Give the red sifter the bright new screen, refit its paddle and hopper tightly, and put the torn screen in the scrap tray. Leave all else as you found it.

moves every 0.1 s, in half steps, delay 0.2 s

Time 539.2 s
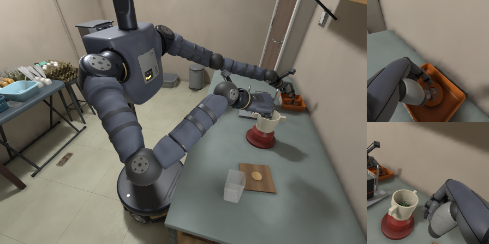C540 R568596382535587534593464498000t521544580i518547624m506544574r490540566l478539560e470592318 L658638473552575458437500422000t516463624i520442626m506455563r490457556l478458550e542592500

L500498500t501496499i499505499
Lt500501500i501499500
L500496500t500502500i501498500
L496492502t500503500i501497500
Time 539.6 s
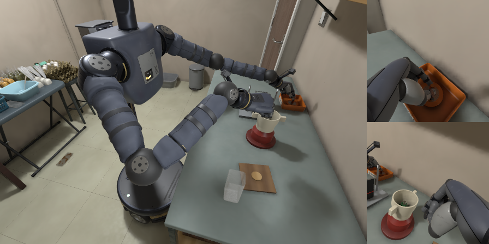C540 R568596382535587534593464498000t521544580i518547624m506544574r490540566l478539560e470592318 L658638473552575458437500422000t517464625i517442626m506455563r490457556l478458550e542592500

L491486506t500504500i501496500
L484476511t499508500i499492500m500501505r500502504l501502504e491494538
L478466516498500499500i497494499m500501506r500501504l500501503
L465456524m500500506r500502507l501502505
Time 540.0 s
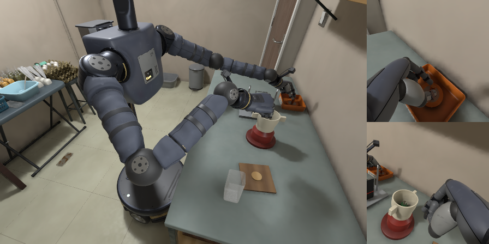C540 R568596382535587534593464498000t521544580i518547624m506544574r490540566l478539560e470592318 L657636474552575458437500422005t516467625i519438626m506455563r490457556l478458550e541592502

L452450527497498498500i498498500m500500506l500501503
L440442530495498496500t500510500i499491500m500500505r500500504
L432440531495498494500t500518500i499483500m500501504r500500502l500500502
L435444531495496494500t500524500i499477500m500500502r500500502e459478579
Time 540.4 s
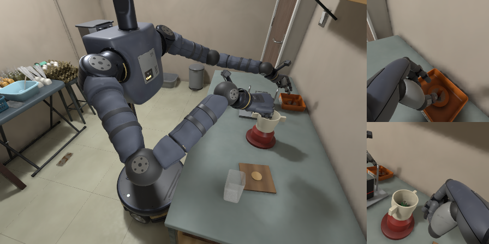C540 R568596382535587534593464498000t521544580i518547624m506544574r490540566l478539560e470592318 L650627479553573458438500422015t515474625i516432626m506456570r490460562l478460556e537591516

L442454527496496495500t500518500i500482500l501500502e465474564
L458468519495498496500i500490499r500500502
L474480511l501500501
R500500500 L488490503l500500501
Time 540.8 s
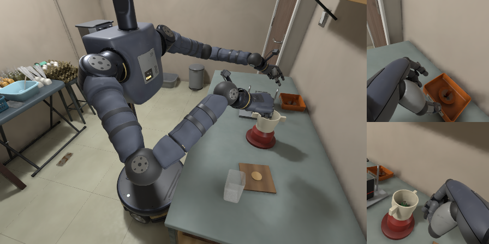C540 R568596382535587534593464498000t521544580i518547624m506544574r490540566l478539560e470592318 L636615485558569457440500420049t515497625i515409626m506456574r490459565l478461558e528587533

L497496500
hold
hold
hold
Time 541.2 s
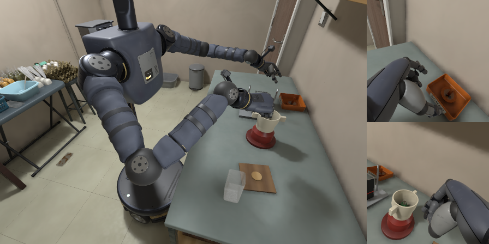C540 R568596382535587534593464498000t521544580i518547624m506544574r490540566l478539560e470591318 L633612487558568456440500420054t515500625i515406625m506456574r490459566l478461559e526585536

Rt499500508i499509502m500500504
Rt498493528i499523505m499503521r500498513l500498505
Rt496469542i500545502m498524542r499508537l500500526
Rt495447533i503550498m498548543r497544553l497525546
Rt496453515i504536496m499557527r498561540l493561537
Ri503519496r499550516l492561515
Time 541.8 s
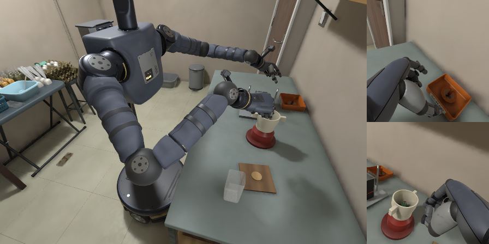C540 R568596382535587534593464498008t519536609i517569629m505548599r490538583l478536569e470591318 L633612487558568456440499420054t515500625i515405625m506456574r490459566l478461559e526585536

Rt499490498m500519500r500523500l499536497
Rt500496499r500513498l501512495
Rl501506497
Rr500505499
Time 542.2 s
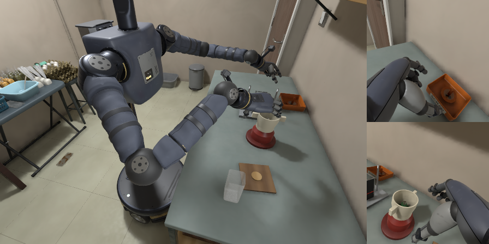C540 R568596382535587534593464498096t515490624i521605625m504604626r488599623l471598606e470591318 L633612487558568456440499420054t515500625i515405625m506456574r490459566l478461559e526585536

hold
hold
hold
hold
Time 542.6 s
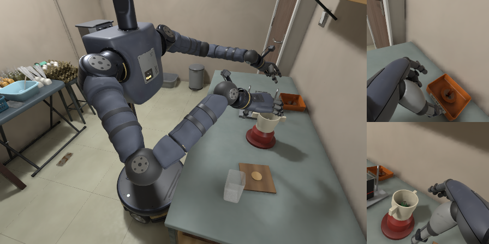C540 R568596382535587534593464498096t515488623i521604625m504607625r488607622l472604603e470591318 L633612487558568456440499420054t515500625i515405625m506456574r490459566l478461559e526585536

hold
hold
hold
hold
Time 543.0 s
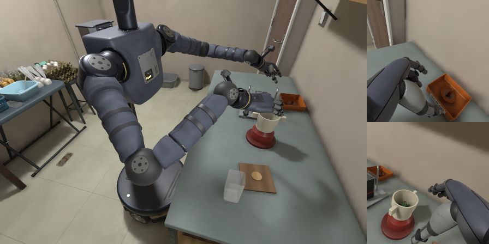C540 R568596382535587534593464498096t515488623i521604625m504607625r488607622l472604603e470591318 L633612487558568456440499420054t515500625i515405625m506456574r490459566l478461559e526585536

hold
hold
hold
hold
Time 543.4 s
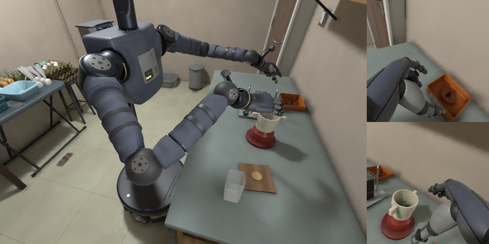C540 R568596382535587534593464498096t515488623i521604625m504607625r488607622l472604603e470591318 L633612487558568456440499420054t515500625i515405625m506456574r490459566l478461559e526585536

done
